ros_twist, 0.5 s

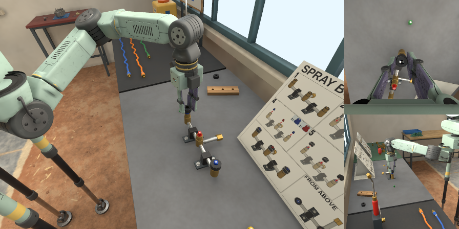R 705 -7 909, -1 0 -100, 96 28 -1, 27. Base. Camera 575 -465 1313, 12 73 -68, 97 -23 -8

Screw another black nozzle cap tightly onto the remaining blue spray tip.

twist: {linear: {x: 0.001, y: 0.001, z: -0.029}, angular: {x: -0.01, y: 0.00, z: 0.29}}
gripper: {position: 0.001}
cmd_vel: {linear: {x: 0.000, y: 0.000}, angular: {z: 0.000}}
